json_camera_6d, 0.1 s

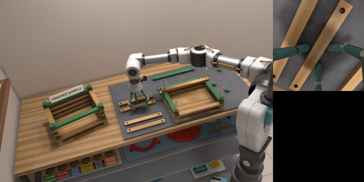R 12 95 1581, 10 74 67, 26 63 -74, 43, tips 0 -28 199, 24 14 199, -24 14 200. Base. Camera 1144, -11 -74 -66
{"arm": {"position": [0.012, 0.095, 1.581], "rotation": [0.960, -0.249, 0.127, 0.260, 0.626, -0.735], "gripper": 0.043, "thumb": [0.000, -0.028, 0.199], "index": [0.024, 0.014, 0.199], "middle": [-0.024, 0.014, 0.200]}, "base": [0.000, 0.000, 0.000]}

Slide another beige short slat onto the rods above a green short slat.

{"arm": {"position": [0.012, 0.095, 1.581], "rotation": [0.960, -0.249, 0.127, 0.260, 0.626, -0.735], "gripper": 0.035, "thumb": [0.000, -0.024, 0.199], "index": [0.020, 0.012, 0.199], "middle": [-0.019, 0.012, 0.200]}, "base": [0.000, 0.000, 0.000]}
